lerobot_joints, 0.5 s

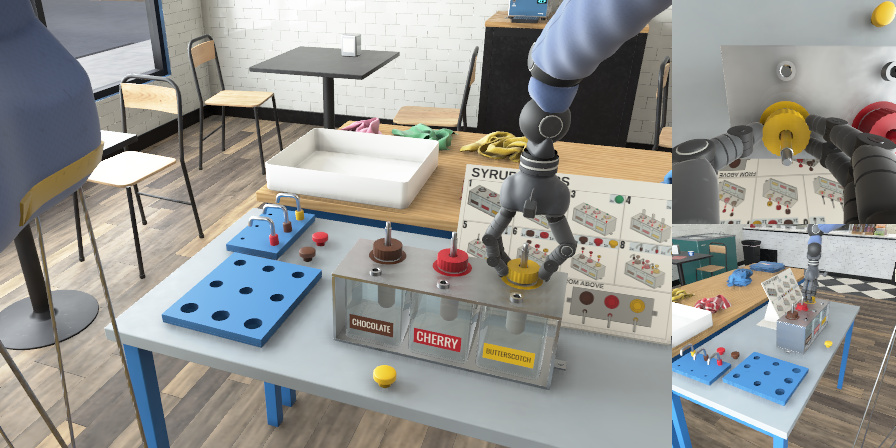R joints 67 86 -96 99 -62 -6 23, 507 -731 178, 0 0 -100, 20 98 0, 47, tips 0 -35 176, 15 34 178, -15 35 178. Torso joints 933. Base. Camera -485 -648 727, 87 23 -44, 24 -97 -2
{"j1.pos": 66.8, "j2.pos": 86.1, "j3.pos": -95.6, "j4.pos": 99.1, "j5.pos": -61.8, "j6.pos": -6.1, "j7.pos": 22.9, "grip.pos": 31, "thumb_x.pos": 0.0, "thumb_y.pos": -34.5, "thumb_z.pos": 176.1, "index_x.pos": 15.2, "index_y.pos": 34.1, "index_z.pos": 177.8, "middle_x.pos": -15.2, "middle_y.pos": 34.9, "middle_z.pos": 178.0, "t1.pos": 932.8, "forward.pos": 0.0, "left.pos": 0.0, "turn_left.pos": 0.0}

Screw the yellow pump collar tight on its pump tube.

{"j1.pos": 68.4, "j2.pos": 86.1, "j3.pos": -97.4, "j4.pos": 99.1, "j5.pos": -61.6, "j6.pos": -5.9, "j7.pos": 77.3, "grip.pos": 21, "thumb_x.pos": 0.0, "thumb_y.pos": -16.3, "thumb_z.pos": 170.8, "index_x.pos": 15.2, "index_y.pos": 19.0, "index_z.pos": 174.3, "middle_x.pos": -15.2, "middle_y.pos": 18.3, "middle_z.pos": 174.1, "t1.pos": 933.6, "forward.pos": 0.0, "left.pos": 0.0, "turn_left.pos": 0.0}
